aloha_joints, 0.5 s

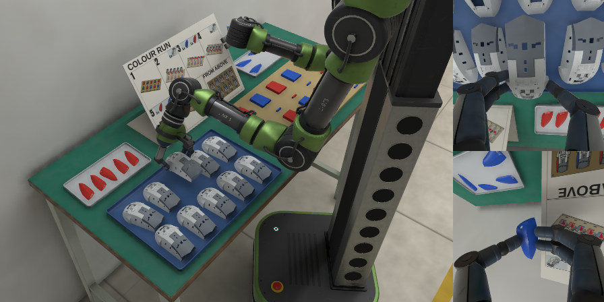R joints 3 -20 127 -72 -106 -52, 353 -426 186, 35 -67 -66, 76 61 -22, 17, tips 0 -17 128, 12 17 130, -12 17 131. L joints -27 7 96 -35 -91 -112, 502 71 63, -5 -3 -100, 69 72 -6, 55, tips 0 36 144, 12 -36 147, -12 -37 146. Torso joints 680. Base. Camera 292 1016 1050, 4 -71 -70, -100 -6 0
[-0.468, 0.131, 1.670, -0.612, -1.590, -1.949, 0.44, 0.000, 0.036, 0.144, 0.012, -0.036, 0.147, -0.012, -0.037, 0.146, 0.048, -0.342, 2.220, -1.261, -1.851, -0.908, 0.14, 0.000, -0.017, 0.128, 0.012, 0.017, 0.130, -0.012, 0.017, 0.131, 0.680, 0.000, 0.000, 0.000]

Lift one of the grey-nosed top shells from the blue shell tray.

[-0.478, 0.205, 1.660, -0.162, -1.906, -1.238, 0.32, 0.000, 0.010, 0.137, 0.012, -0.013, 0.142, -0.012, -0.013, 0.141, -0.293, -0.374, 2.286, -1.228, -1.806, -0.329, 0.12, 0.000, -0.016, 0.128, 0.012, 0.016, 0.130, -0.012, 0.016, 0.130, 0.680, 0.000, 0.000, 0.000]
